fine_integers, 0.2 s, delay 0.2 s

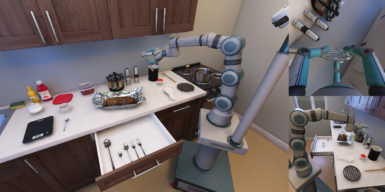R 707 -265 497, 96 -12 -27, 27 3 96, 55, tips 0 -36 176, 30 17 177, -37 20 178. Camera 284 880 865, 30 -78 -55, -94 -35 -2
70720,-26545,49717,14207,13387,9444,5484,0,-3565,17635,2974,1697,17661,-3669,1996,17771

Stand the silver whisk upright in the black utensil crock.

73669,-30620,52176,15147,12458,8637,3990,-100,-3373,17527,1820,1895,17343,-1465,1194,16868
